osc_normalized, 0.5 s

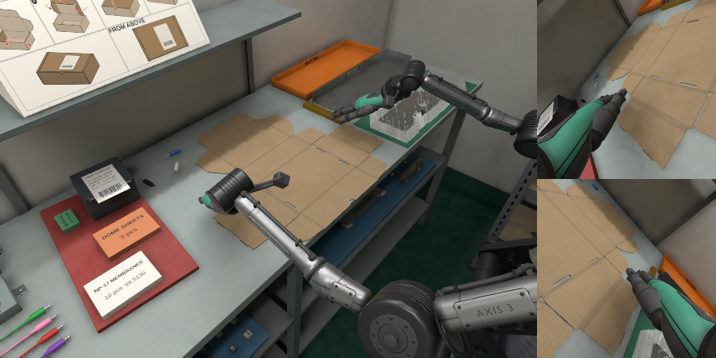R 525 -296 834, -4 -6 -100, 100 -3 -4, 30, tips 55 103 75, 26 143 97, 4 153 102, -18 145 98, -40 123 85. L 631 196 835, -3 2 -100, -81 58 3, 28, tips 55 -104 74, 26 -141 101, 5 -153 102, -18 -145 97, -39 -121 88. Base. Camera 242 603 1470, 43 -61 -67, -83 -55 -3

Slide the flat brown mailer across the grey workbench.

[0.023, 0.034, -0.180, -0.001, -0.001, 0.014, 0.39, 0.000, 0.000, 0.000, 0.000, 0.000, 0.000, 0.000, 0.000, 0.000, 0.000, 0.000, 0.000, 0.000, 0.000, 0.000, -0.005, 0.030, -0.186, 0.001, -0.001, 0.014, 0.41, 0.000, 0.000, 0.000, 0.000, 0.000, 0.000, 0.000, 0.000, 0.000, 0.000, 0.000, 0.000, 0.000, 0.000, 0.000, 0.000, 0.000, 0.000]
